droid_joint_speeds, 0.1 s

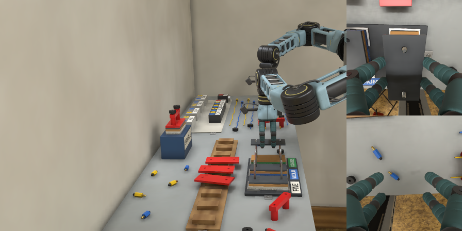R joints 108 65 -112 127 -88 81 -27, 384 -226 132, 0 0 -100, -4 -100 0, 61, tips 19 -38 131, 19 39 131, -19 38 131, -19 -39 131. L joints 69 34 -79 115 -107 96 -12, 391 76 90, 0 0 -100, 1 -100 0, 50, tips 19 33 130, 19 -33 131, -19 -33 131, -19 33 131. Torso joints 740. Base. Camera 386 1715 596, 19 -95 -24, -98 -18 -6

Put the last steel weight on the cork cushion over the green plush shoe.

[0.00, 0.00, 0.00, 0.00, 0.00, 0.00, 0.00, 0.46, 0.000, 0.000, 0.000, 0.000, 0.000, 0.000, 0.000, 0.000, 0.000, 0.000, 0.000, 0.000, -0.04, 0.01, -0.04, -0.02, -0.06, -0.05, -0.02, 0.69, 0.000, 0.000, 0.000, 0.000, 0.000, 0.000, 0.000, 0.000, 0.000, 0.000, 0.000, 0.000, 0.000, 0.000, 0.000, 0.00]
